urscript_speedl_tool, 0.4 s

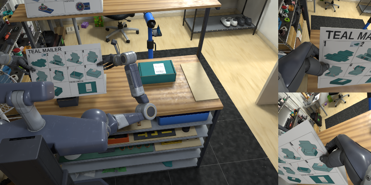R -251 775 1023, -90 43 -4, 10 31 95, 0, tips 16 39 124, 23 52 126, 4 51 125, -13 50 122, -28 48 109. L -627 774 980, 67 74 -2, 31 -31 -90, 0, tips 15 -38 124, 21 -51 125, 5 -51 126, -13 -52 122, -27 -49 110. Base. Camera 1926, -2 71 71, 100 2 0

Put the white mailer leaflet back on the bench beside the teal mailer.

speedl(in_tool([0.002, 0.000, 0.003, 0.00, 0.00, -0.01]), a=5) # right
rq_move(255) # right
set_thumb([0.000, 0.000, 0.000]) # right
set_index([0.000, 0.000, 0.000]) # right
set_middle([0.000, 0.000, 0.000]) # right
set_ring([0.000, 0.000, 0.000]) # right
set_little([0.000, 0.000, 0.000]) # right
speedl(in_tool([-0.003, 0.000, -0.002, 0.00, 0.00, 0.00]), a=5) # left
rq_move(255) # left
set_thumb([0.000, 0.000, 0.000]) # left
set_index([0.000, 0.000, 0.000]) # left
set_middle([0.000, 0.000, 0.000]) # left
set_ring([0.000, 0.000, 0.000]) # left
set_little([0.000, 0.000, 0.000]) # left
set_base([-0.007, -0.080, 0.000])
